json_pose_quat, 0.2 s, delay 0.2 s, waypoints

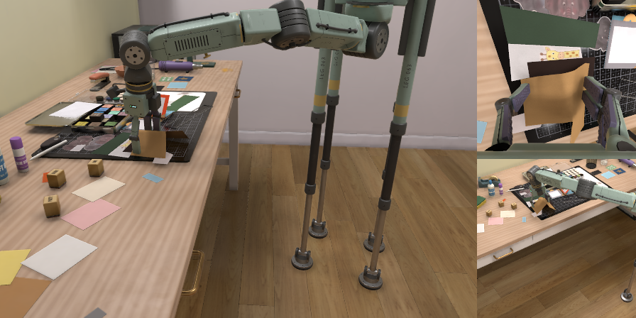R 721 -469 791, -17 -14 -98, -96 -18 19, 91. Camera 1497 138 1192, -83 -36 -43, -40 92 0
{"arm": {"position": [0.721, -0.469, 0.791], "rotation": [0.108, 0.768, -0.631, -0.023], "gripper": 0.091}}

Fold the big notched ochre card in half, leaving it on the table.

{"arm": {"position": [0.721, -0.470, 0.785], "rotation": [0.109, 0.767, -0.631, -0.023], "gripper": 0.086}}
